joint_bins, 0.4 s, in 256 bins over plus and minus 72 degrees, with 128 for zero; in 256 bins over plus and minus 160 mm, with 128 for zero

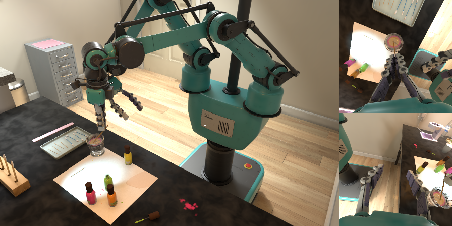R joints 28 36 142 57 113 75, 488 -198 113, 2 86 -50, 100 -2 0, 70. L joints -30 52 97 4 88 154, 641 -195 134, -1 -8 -100, -83 -56 5, 3. Torso joints 19. Camera 1088 420 644, -68 -50 -54, -59 81 1

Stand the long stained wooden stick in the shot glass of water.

128 128 128 128 128 128 153 128 129 131 128 128 128 7 128
